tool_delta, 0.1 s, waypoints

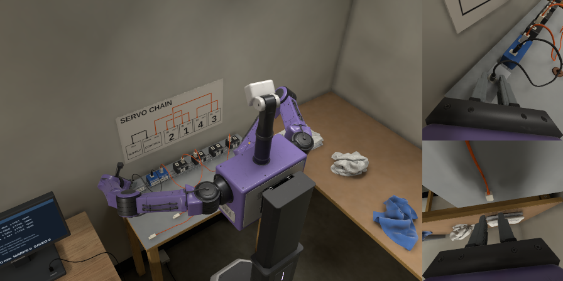R 278 1478 1470, 60 67 44, -59 0 81, 26. L -402 1466 1291, 32 70 64, 89 0 -45, 26. Base. Camera 1550, 0 67 74, 100 0 0

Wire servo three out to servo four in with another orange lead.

R500500500500500501500 L499500494500499500500 B500500500
